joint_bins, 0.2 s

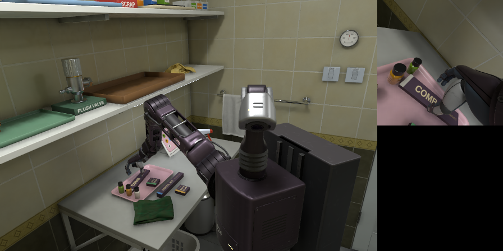R joints 148 53 114 91 -77 -34 -127, 258 -645 907, 5 -4 -100, 79 -62 6, 51, tips 12 8 105, 20 71 105, 5 71 105, -9 34 55, -18 33 50. Torso joints 642. Base. Camera 368 444 1564, -32 -87 -37, -93 36 -4

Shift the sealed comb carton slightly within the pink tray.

124 136 135 125 135 131 118 163 128 128 128 128 128 128 128 128 128 128 128 128 128 128 128 128 128 128 128
